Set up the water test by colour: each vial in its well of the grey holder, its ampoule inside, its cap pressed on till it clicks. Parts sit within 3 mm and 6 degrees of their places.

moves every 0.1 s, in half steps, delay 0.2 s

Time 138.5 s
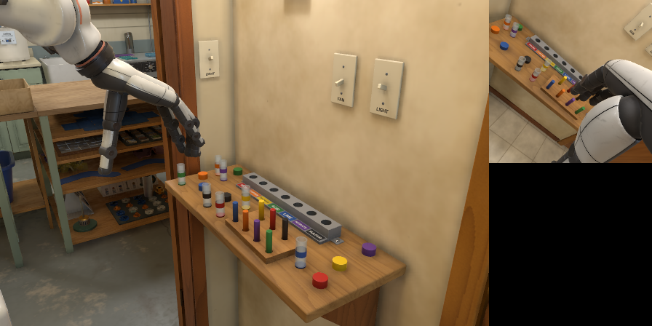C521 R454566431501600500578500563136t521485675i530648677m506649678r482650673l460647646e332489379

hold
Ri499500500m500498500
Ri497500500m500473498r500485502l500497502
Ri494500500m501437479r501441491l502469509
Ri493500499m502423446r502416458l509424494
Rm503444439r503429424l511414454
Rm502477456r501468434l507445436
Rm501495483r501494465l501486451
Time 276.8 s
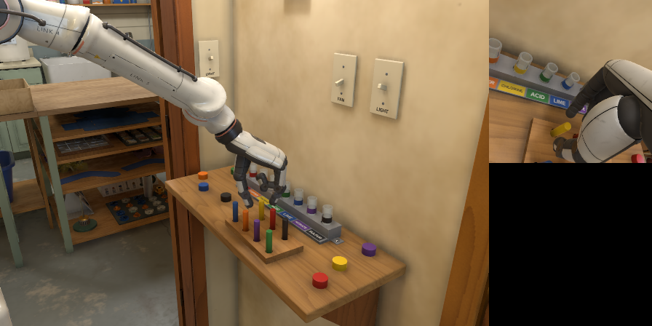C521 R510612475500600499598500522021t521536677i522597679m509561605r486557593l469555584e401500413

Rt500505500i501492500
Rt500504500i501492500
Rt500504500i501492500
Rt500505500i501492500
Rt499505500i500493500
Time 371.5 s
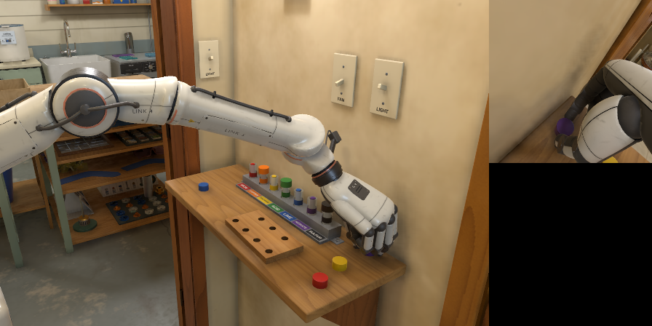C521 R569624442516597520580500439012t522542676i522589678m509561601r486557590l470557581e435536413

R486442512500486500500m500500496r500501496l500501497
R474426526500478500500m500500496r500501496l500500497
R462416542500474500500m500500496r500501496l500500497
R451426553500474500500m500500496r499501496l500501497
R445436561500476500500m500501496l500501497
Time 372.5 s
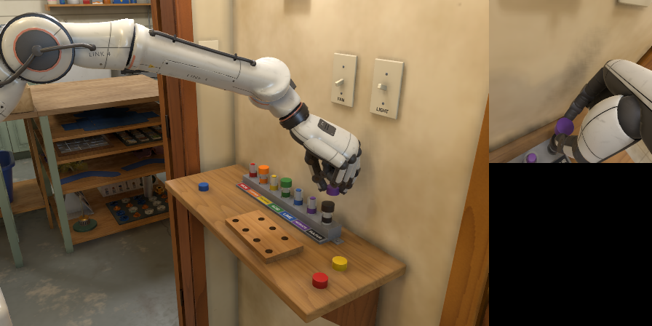C521 R550596465509597523594499467012t521543676i522589678m509563590r486560580l469559572e420514413

R473524528
R489520510502498501500
R496512500
hold
hold
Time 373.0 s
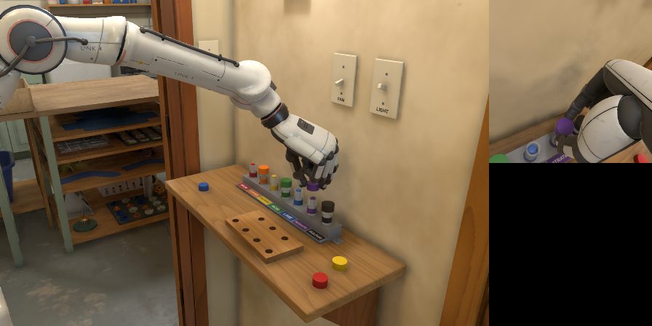C521 R542600474509597524595499470012t521543676i522589678m509564589r486561580l469559572e415512417

hold
hold
R499498497
hold
R499498497
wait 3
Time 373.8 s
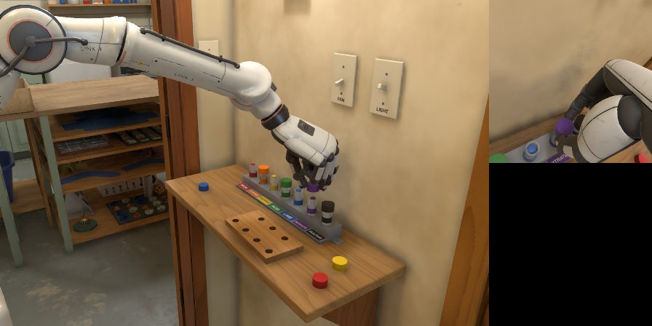C521 R542600474508597524596499470012t521543676i522589678m509564589r486561580l469559572e415512416

R498506499
R499514497
R499520497
R499520497
R498522499
R498520499
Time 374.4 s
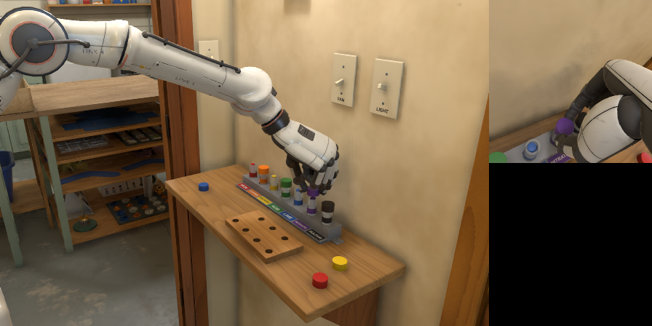C521 R542604474508597524596499470012t521543676i522589678m509564589r486561580l469559572e416512417

R498514499
R498506499500500500500
hold
R498500499
hold
hold
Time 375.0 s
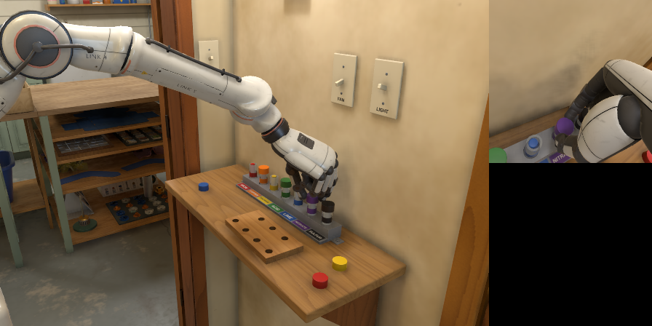C521 R542608474508597524596499470012t521543676i522589678m509564589r486561580l469559572e417514417

R499500497t501511497i502489497
R499502497t500504499i500496499
Rt500499500i500501500
Rt500499500
R498498499t500498500i500502500
R498492499t500498500i500502500
R498482499t500494500i500507500m500499502r500499502l500499502
R499474497t500492500i500509500m500500503r500498506l501496504
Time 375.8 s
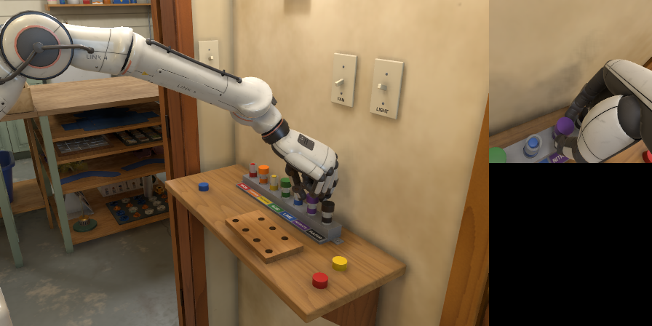C521 R542609474508597524596500470015t521541676i522591678m509564589r486561580l469559572e417514417

R498460490m500499510r500498505l501497507
R497454477497500501500m500498511r500498509l501499505
R495464450m499499511l500500503
R494478423497500501500m499500503r500499507l500500502
R493498405495500502500m500500503r500500503l500500502
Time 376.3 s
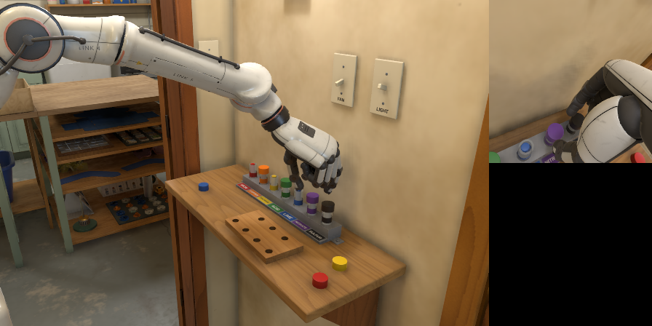C521 R541600470508597523596499470027t521532676i522601678m509561600r486558588l470556579e415511415

R492510403495500502500i499500500m500500502r500500502l501500502
R491520405495500502500m500500503l501500502
R493520405493500501500l501500503
R491522405492500503500
R492522403494500504500l500500502
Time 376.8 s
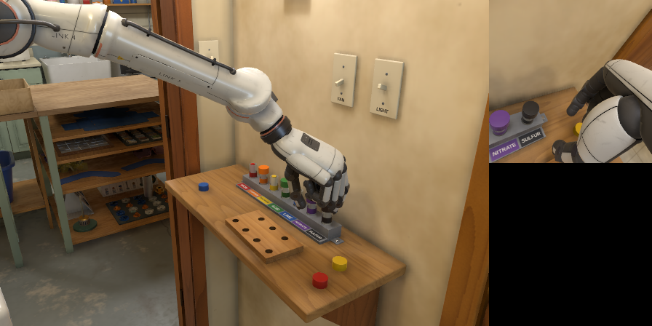C521 R540602445507598519596499471028t521532676i521601678m509561605r486557593l470556582e411504406

R493528405495500502500
R493532414493502501500
R492536431
R495538452
R497532472497500501500
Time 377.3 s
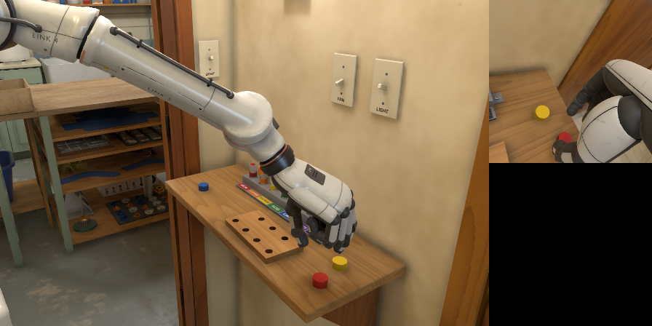C521 R538610420505599514595500470028t521532676i521601678m509561605r486557593l470556584e410502397

R497520488
R497508497
hold
hold
hold
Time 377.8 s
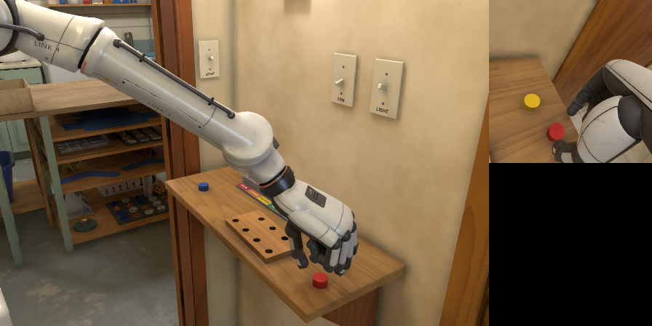C521 R537616414504599513596500470028t521532676i521601678m509561605r486557593l470556584e412503395

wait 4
R499508502
R498520504
R498530504
R500528504
R499522502
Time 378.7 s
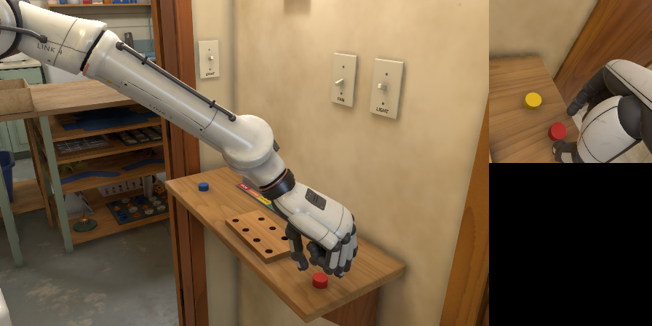C521 R537619415504599512595500470028t521532676i521601678m509561605r486557593l470556584e414504396

R497514501
hold
hold
hold
Rt500504501i500494500
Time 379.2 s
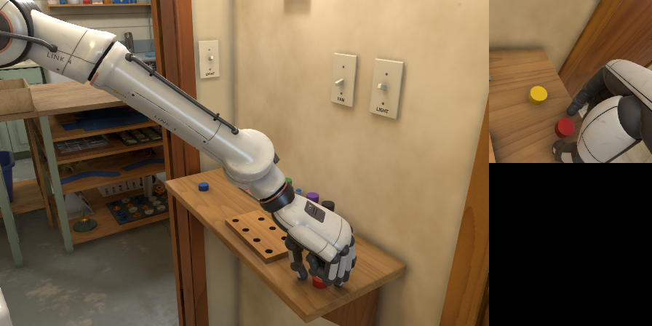C521 R538624416504599513595500470028t521532676i521601678m509561605r486557593l470556584e416506397

hold
Rt500504500i500494500
Rt500506500i500494500
Ri500494500
Rt500505500i500494500
Rt500505500i500494500
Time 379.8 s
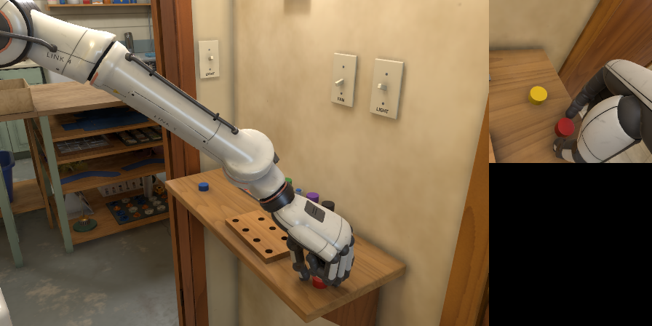C521 R538624416504599513595500470020t521537677i522595678m509561605r486557593l470556584e416506397

Rt500505500i501493500
Rt500505498i501494498m500500499l500500499
Rt501511497i502489496m500500496r500500496l501501497
Rt501516495i502485494m500499495l501501496
Rm500500495r500500496l501501496
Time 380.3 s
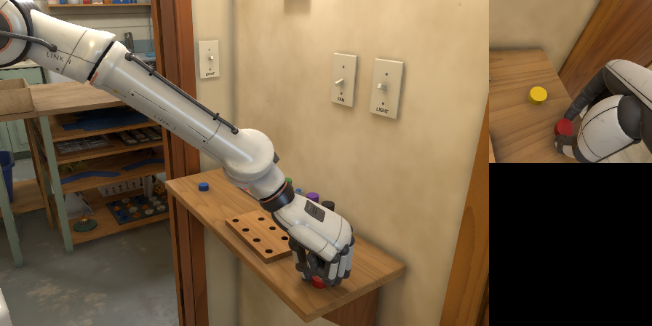C521 R538624416504599513595500470013t522541677i522589679m509561605r486557593l470556584e416506397

R500490500t501517496i501486496m500500495r500500496l501501497
R499478502t501516496i502486496m500500495r500500496l501501497
R493460517m500500496r500501496l500501497
R486446542m500500496r500501496l500500497
R480446567i502485496m500500496r499501496l500501497
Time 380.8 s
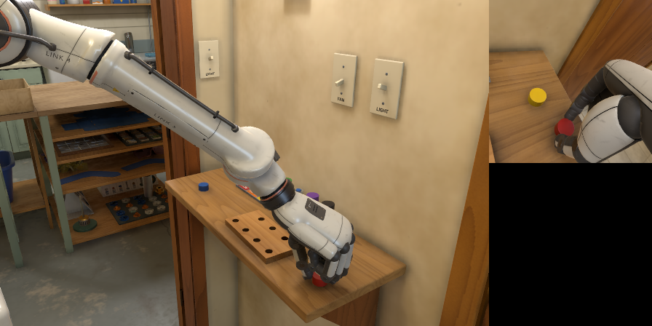C521 R538623416504599513595500470012t521542677i522588678m509562598r486557588l470557579e415505397

R473454588m500500496r499501496l500501497
R470466596m500501496l500501497
R469472602r500502498l500501498
R470480600
R469482602500498500500m500501499r500502499
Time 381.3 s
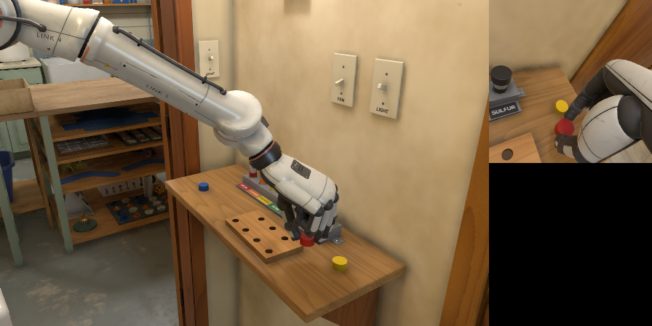C521 R532610435505599512595499470012t521542677i522588678m509562591r486558581l469559574e408501403

R470482600
R470482600
R472480601
R470480600
R470480600
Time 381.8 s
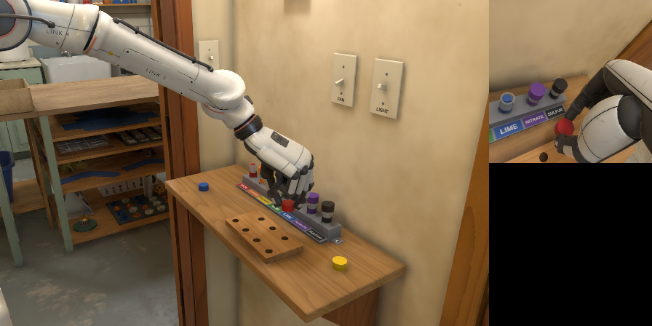C521 R525605463505599512596499470013t521542677i522588678m509564589r486560580l469560573e405502413

R470480600
R471480598
R471482598
R472480601
R471480598
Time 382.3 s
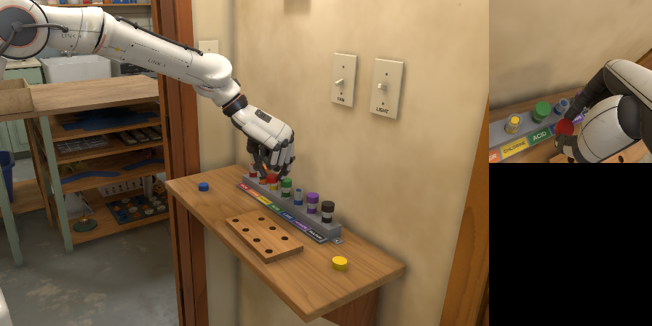C521 R517600491505599512595499470013t521542677i522588678m509564589r486560580l469560573e405507424

R470482600
R470488600
R474498591
R478510576
R484518552
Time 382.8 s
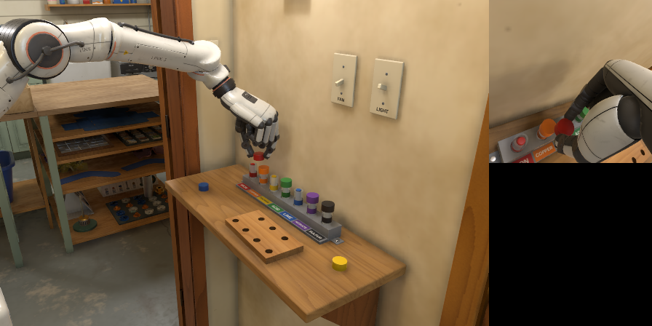C521 R509596519504599512596499470013t521542677i522588678m509564589r486560580l469560573e405519439

R493522525
R499514508
R500506500
hold
hold
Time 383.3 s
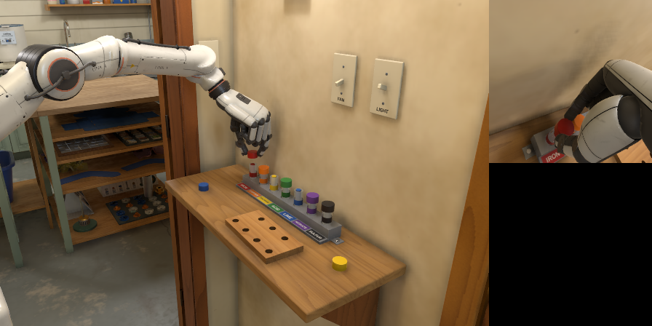C521 R506600532504599512596499471013t521542677i522588678m509564589r486560580l469560573e406530447

hold
R500496496
R500498496
R502504496
R502514496
